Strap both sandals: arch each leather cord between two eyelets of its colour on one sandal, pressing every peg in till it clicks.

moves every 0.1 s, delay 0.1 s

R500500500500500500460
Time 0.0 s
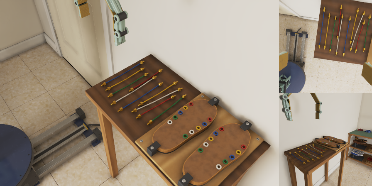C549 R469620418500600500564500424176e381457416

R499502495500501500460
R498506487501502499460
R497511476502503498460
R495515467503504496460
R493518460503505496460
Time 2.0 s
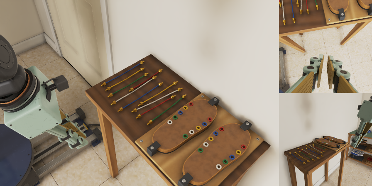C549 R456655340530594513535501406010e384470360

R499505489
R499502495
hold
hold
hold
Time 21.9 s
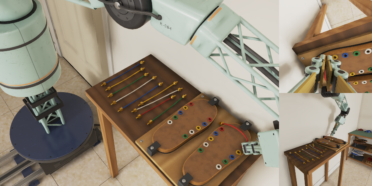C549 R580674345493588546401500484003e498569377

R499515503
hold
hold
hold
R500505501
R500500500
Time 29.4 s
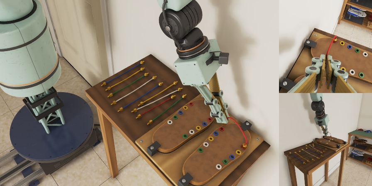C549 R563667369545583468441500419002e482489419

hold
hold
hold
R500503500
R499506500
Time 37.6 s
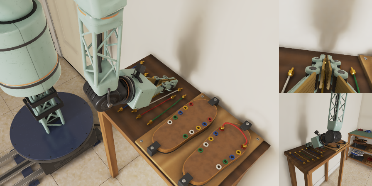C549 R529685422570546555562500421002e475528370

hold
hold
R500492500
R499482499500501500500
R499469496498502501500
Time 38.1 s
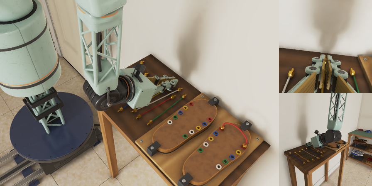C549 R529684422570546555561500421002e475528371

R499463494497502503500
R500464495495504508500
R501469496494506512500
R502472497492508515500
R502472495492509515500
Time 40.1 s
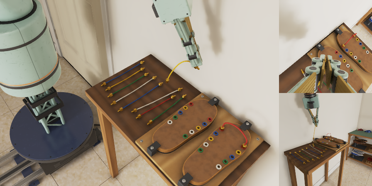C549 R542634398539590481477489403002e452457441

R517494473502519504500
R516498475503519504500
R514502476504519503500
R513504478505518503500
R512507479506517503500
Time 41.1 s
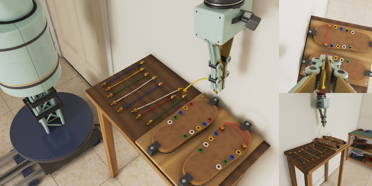C549 R555638377513598487425501434002e468472429

R508515484510515503500
R509517482511514504500
R511519479512513505500
R514522476513510506500
R515523475512505507500
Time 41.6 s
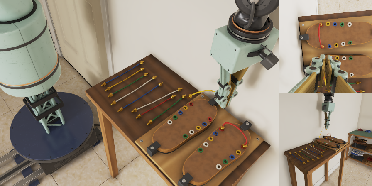C549 R559645368503600501411504455002e477487415

R516524474512502507500
R516523475511501506500
R514521476510501506500
R513519479510501505500
R512518481509500504500
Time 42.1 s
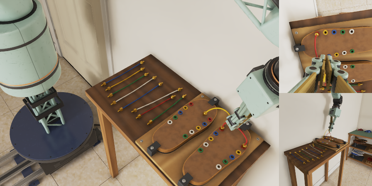C549 R567657355489596524408500460002e490517396

R511517482509499504500
R511515484508499504500
R511517482507499503500
R512519481505499501500
R510518483
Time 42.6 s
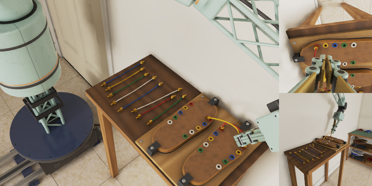C549 R573665345482591537409499459002e498551384

R508515488
R505508494
R502504497
hold
R500500500
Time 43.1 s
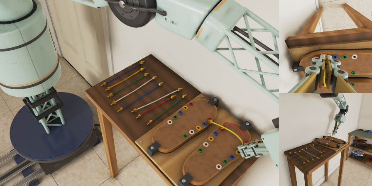C549 R576670341482591538409500459002e500569379

hold
hold
R501502500
R502504500
R501506500
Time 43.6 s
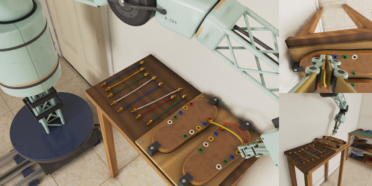C549 R576670341483591538409500459002e500568380

R500506500
R500505500
R501505500
R500506500
R500507500
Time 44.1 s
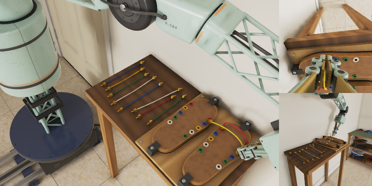C549 R576673341482591538409500459002e500571379

R500508501
R500510501
R499511502
R499511502
hold
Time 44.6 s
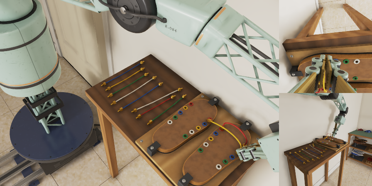C549 R576675341483591539409500459002e500572379

hold
R500505501
R500500500
R500498500
R501497500
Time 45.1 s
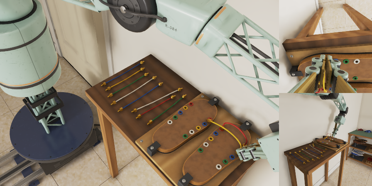C549 R576675341482591538409500459002e500572379

hold
hold
hold
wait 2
R500500500
R500502500500500500510
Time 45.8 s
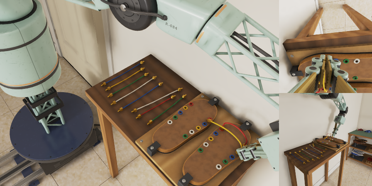C549 R576674341482591538409500459002e500571380

R500502499500500500507
hold
R500501500
R500499500
R501492498
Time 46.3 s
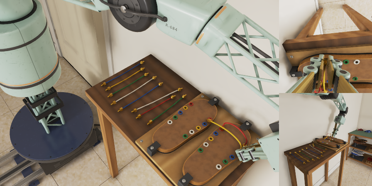C549 R576675341482591538409500459009e500572379

R501485497500500499514
R498477500500498498500
R494473506500497496500
R491473511499497495500
R489474515498496494500
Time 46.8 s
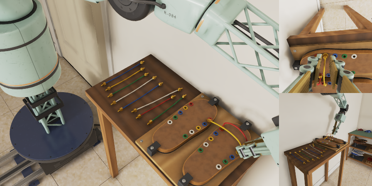C549 R576667341484591538410502457023e498562380

R487476517498496494500
R485479520498495493500
R481487525499495492500
R478495531499494491500
R477504532499495492500
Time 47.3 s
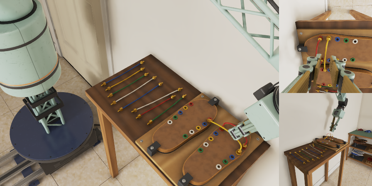C549 R570657350492593535414511451023e490527387

R478511531499495493500
R482517526500496494500
R487519520500497496500
R493517513
R499515507501499500500
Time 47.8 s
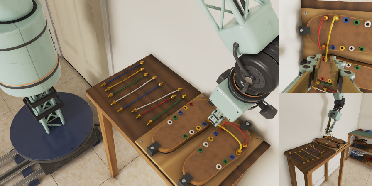C549 R559661365503594533420522444023e483509394

R501509502
hold
hold
hold
R500502501499501503500
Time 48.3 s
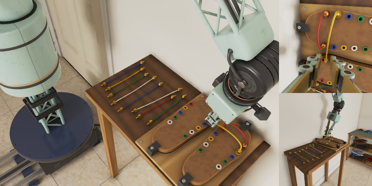C549 R558667367503594533421523443023e484511394

R501504502498501507487
R502506503497501511500
R502508503496502513500
R502508504496502512500
R501509504497502510500
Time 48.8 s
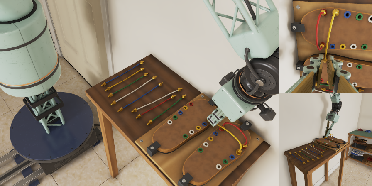C549 R559668368494595531418513444011e489516396

R500510502498501507500
R499510502
R500507501
R499502501
R500500500500500500500
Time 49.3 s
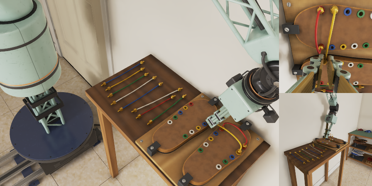C549 R559673370482594528416500445010e495523398

R500500500500500500490
hold
hold
hold
hold
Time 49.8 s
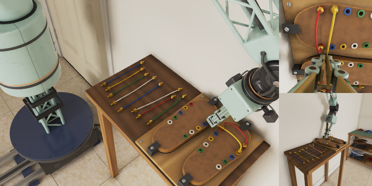C549 R559673370482594528416500445003e495523398

hold
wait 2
R501493498499500500500
R501487495498499499500
R501486495496496496500
R500492497493493494500
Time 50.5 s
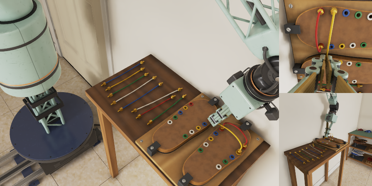C549 R559670368483595526417500445002e494521399

R499495499490490493500
R499495500488489492500
R499495499487488492500
R498495499487487492500
R498495498488487493500
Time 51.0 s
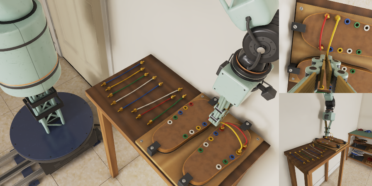C549 R559668368493600507428500430002e489506407

R498496498488487493500
R498497498488488494500
R498497498488488494500
R498497497488487493500
R497498496489486492500
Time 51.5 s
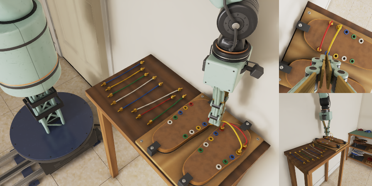C549 R558666366506599486446492417002e485494416

R496499496491486492500
R496499495493487491500
R496500494495487490500
R496499493496486488500
R495500493498486487500
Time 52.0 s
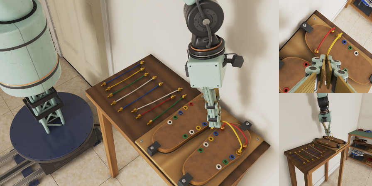C549 R556665364527593476466486407002e479487417

R494501493500487487500
R494503493501488486500
R494503493502488486500
R494504494504488487500
R496503494505490488500
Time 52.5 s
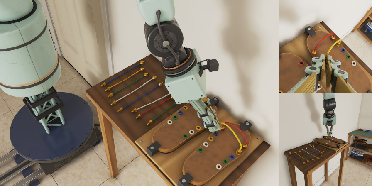C549 R554665360552584484484491402002e471487406

R497502494505491489500
R497503493505493491500
R497507493503496494500
R498510494
R500507497500500499500
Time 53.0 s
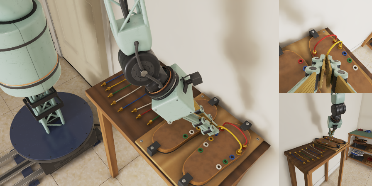C549 R552668358565576497496500400002e465493391

hold
hold
hold
hold
R500503500
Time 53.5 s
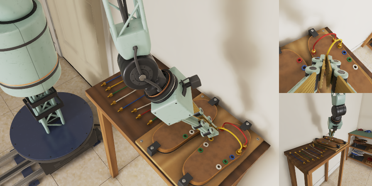C549 R552669357565576497495500400002e466495390

R500506500
R500507499
R500506499
R500505500
R500506500
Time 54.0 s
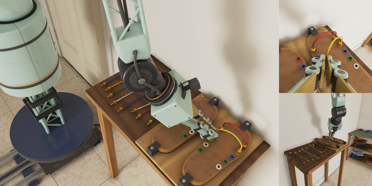C549 R552671357565576497495500400002e467497389

R499507500
R499508500
R500509500
R501510500
R503512500
